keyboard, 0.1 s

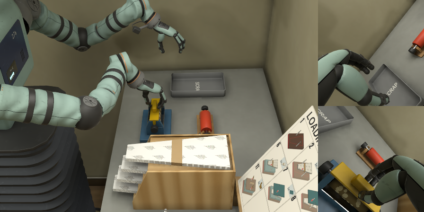R -67 846 1064, 0 100 0, 100 0 -4, 20, tips 13 23 105, 18 56 105, 4 56 105. L 2 739 1252, 11 99 -2, -97 11 20, 54, tips 13 -6 104, 18 -72 106, 4 -73 105. Base. Camera 952, -4 63 78, 100 6 0

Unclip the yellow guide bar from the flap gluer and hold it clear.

R> f1 x8 index 0 -1 0 middle 0 -1 0
